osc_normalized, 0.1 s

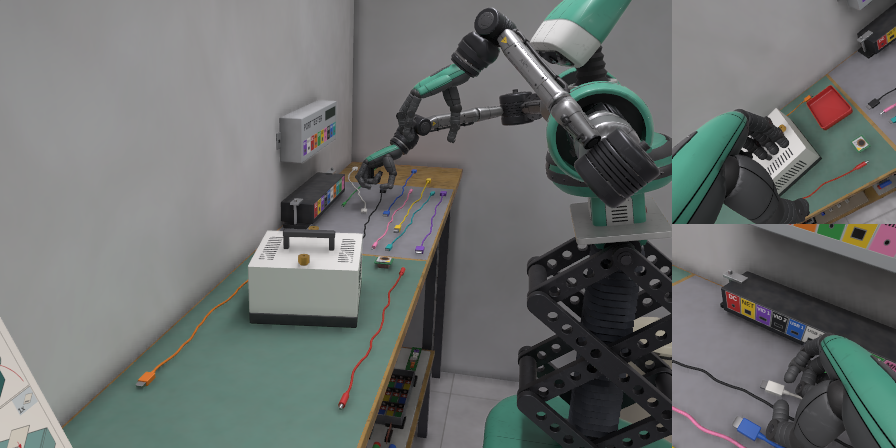R 572 -149 59, -6 44 -90, 99 13 0, 10, tips 17 29 106, 18 65 108, 6 43 74, -10 40 66, -21 39 59. L 373 331 308, 0 0 -100, -100 0 0, 61, tips 15 -9 125, 21 -85 126, 4 -85 125, -12 -86 122, -27 -87 110. Base. Camera 218 1621 538, 24 -92 -30, -97 -26 1

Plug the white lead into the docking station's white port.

[0.017, -0.007, -0.044, 0.006, -0.003, -0.002, 0.78, 0.000, 0.000, 0.000, 0.000, 0.000, 0.000, 0.000, 0.000, 0.000, 0.000, 0.000, 0.000, 0.000, 0.000, 0.000, 0.000, 0.000, 0.000, 0.000, 0.000, 0.000, -0.27, 0.000, 0.000, 0.000, 0.000, 0.000, 0.000, 0.000, 0.000, 0.000, 0.000, 0.000, 0.000, 0.000, 0.000, 0.000, 0.000, 0.000, 0.000]
